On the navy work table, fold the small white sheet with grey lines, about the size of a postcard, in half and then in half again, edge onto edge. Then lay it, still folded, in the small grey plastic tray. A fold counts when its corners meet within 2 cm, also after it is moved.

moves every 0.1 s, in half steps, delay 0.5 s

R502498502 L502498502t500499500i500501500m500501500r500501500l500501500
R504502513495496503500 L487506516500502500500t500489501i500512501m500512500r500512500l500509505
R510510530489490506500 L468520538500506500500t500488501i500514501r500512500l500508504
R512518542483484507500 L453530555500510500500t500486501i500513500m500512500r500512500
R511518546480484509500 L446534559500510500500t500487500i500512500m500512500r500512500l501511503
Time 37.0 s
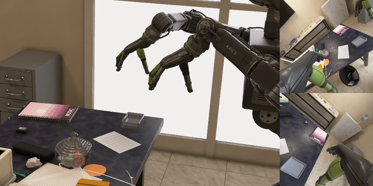C520 R502642694500600501403500523096t515488623i521606624m504606625r487607622l472604602e563604756 L533624599500600500597500477096t515512623i521394624m504394625r487393622l472396602e603605541

R511518544482484509500 L449534555500510500500t500488500i500512500m500512500r500512500l500513502
R514516543482484509500 L458532550500510500500t500488500i500512500m500512500r500512500l500512501
R516516543482484509500 L462532547500510500500t500489500i500506500m500512500r500512500l500508499
R516516543482484509500 L463534545500508500500t500496500i500505500m500505500r500505500l500501499
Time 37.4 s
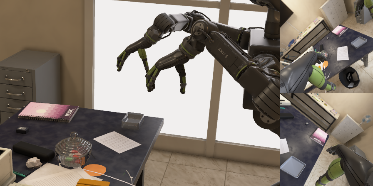C520 R503645700496600492401497514096t515488623i521606624m504606625r487607622l472604602e567608765 L525629607500600500596500472074t515498625i521410625m504407625r487407622l473407608e588615542

R513518545482482509500 L463534541500508500500t500498500i500504500m500505500r500505500l500503500
R513518545481482507500 L466534537500510500500t500502500i500501500m500501500r500502500
R513516545481484507500 L469534534500510500500t500494499i500503499m500503499
R512516542482484509500 L470536534500510500500t500499500i500501500m500501500
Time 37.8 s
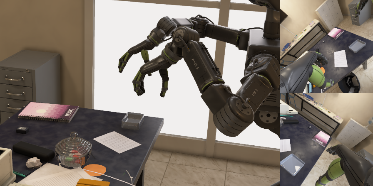C520 R505649707491598480400492505096t515488623i521606624m504606625r487607622l472604602e577616780 L517636616501600501594500466048t515485625i521423625m504421625r488421622l473421610e570629551

R512518542482484509500 L468544538500512502500t500493499i500504500m500502500
R511518544482484509500 L461558543500516502500t500500501i500499500m500499500
R511518544482484509500 L461570543500518500500i500499500m500499500
R512520542482484509500 L466572537502518498500t500502500m500499500
